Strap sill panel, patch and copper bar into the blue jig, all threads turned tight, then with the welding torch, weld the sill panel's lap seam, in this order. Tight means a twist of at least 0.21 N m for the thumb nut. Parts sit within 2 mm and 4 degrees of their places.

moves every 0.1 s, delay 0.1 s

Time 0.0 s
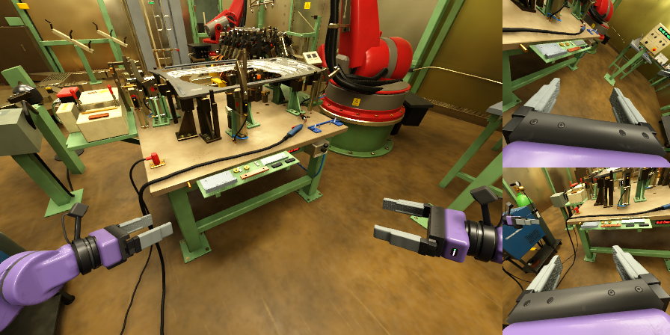C539 R573592321425531559563505577094e616613214 L442605327562533571578463449094e367596215 E492538

hold
R500498500 L500498500
R500493500e500493500 L500493500e500493500
R500485500e500485500 L500485500e500485500
R500476500e500477500 L500476500e500477500
R500469500e501472502 L500469500e500472501
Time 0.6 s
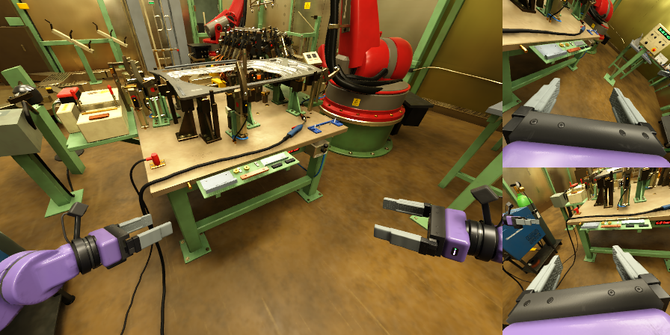C539 R573592321425531559563505577094e616613214 L442605327562533571578463449094e367596215 E492538

R500465500e502470502 L500465500e500470501
R500467500e501470502 L500467500e500470500
R500468500e501470501 L500468500e500470500
R500470500e500471500 L500470500e500471500
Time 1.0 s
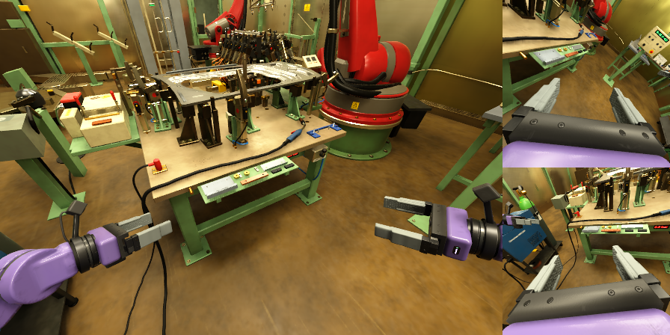C539 R573591321425531559563505577094e617613215 L442604327562533571578463449094e367596215 E492538

R500471500e500471500 L500471500e500471500
R500471500e500471500 L500471500e500471500
R500472500e500471499 L500472500e500471500
R500472500e500471499 L500472500e500471500
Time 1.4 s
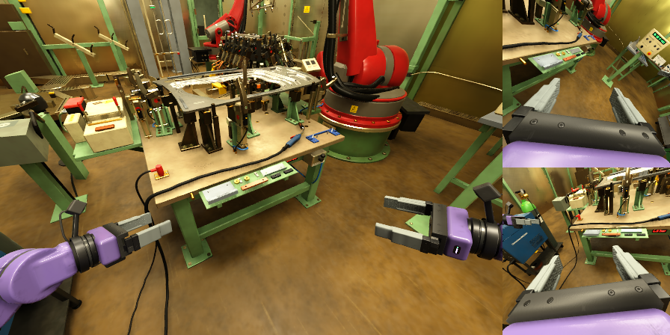C539 R573590321425531559563505577094e617612215 L442603327562533571578463449094e367594215 E492538

R500472500e500472500 L500472500e500471500
R500474500e499473499 L500475500e500472499
R500480500e497475497 L500481500e501475499
L500489500e501484500
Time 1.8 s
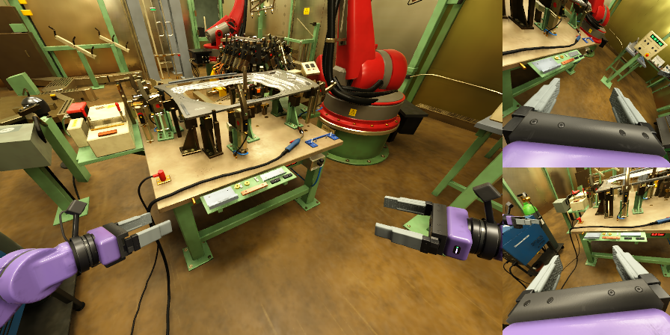C539 R573590321425531559563505577094e617613215 L442604327562533571578463449094e367595215 E492538

Le500492499
hold
hold
hold
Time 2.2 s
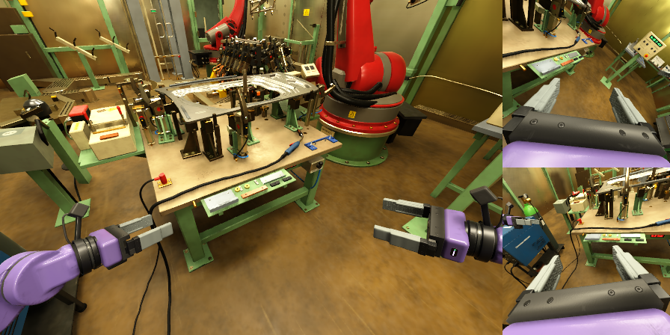C539 R573592321425531559563505577094e616613214 L442605327562533571578463449094e367596215 E492538

hold
B501500497
B503500491
B506500481
B508500470
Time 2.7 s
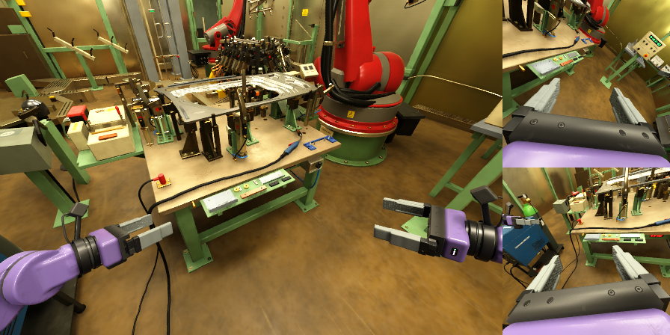C538 R573592321425531559563505577094e616613214 L442605327562533571578463449094e367596217 E492538

R501500500 L501500501 B511500461
B514499453
B516499445
L501500501 B518499438
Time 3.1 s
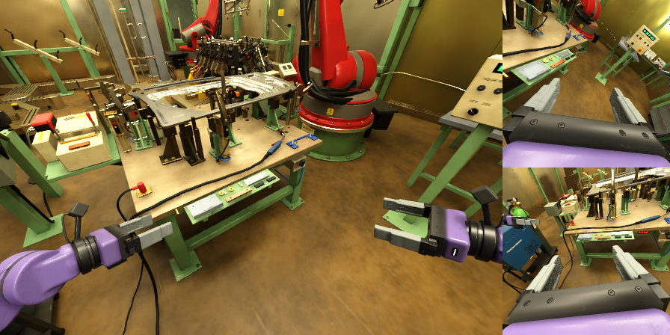C538 R573592321425531559563505577094e616614213 L442605327562533571578463449094e367596219 E492538

R501500500 B520499432
B522499427
B523498423
L501500501 B524498419
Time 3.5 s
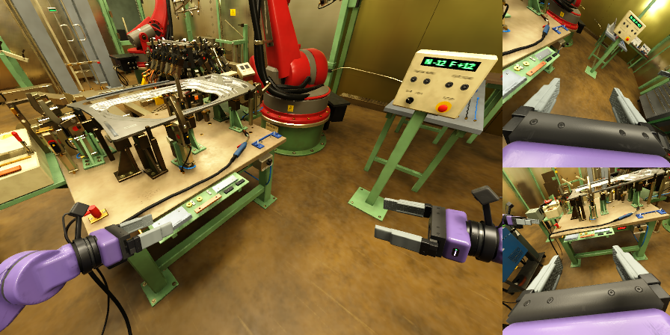C538 R573592321425531559563505577094e616614214 L442605327563533571577463449094e367595215 E492538

B524498418
B524498419
B524498419
B524498420
